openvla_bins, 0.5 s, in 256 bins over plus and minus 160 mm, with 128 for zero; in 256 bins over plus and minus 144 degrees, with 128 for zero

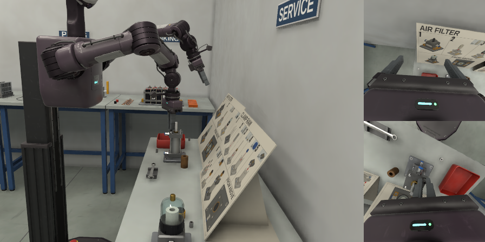R -47 24 1279, -4 97 23, -48 -22 85, 9. L 119 -200 1465, 42 88 22, 4 23 -97, 110. Base. Camera 462, 4 -97 -23

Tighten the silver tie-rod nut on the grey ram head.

128 128 128 128 125 127 56 128 128 128 128 128 128 255 128 128 128
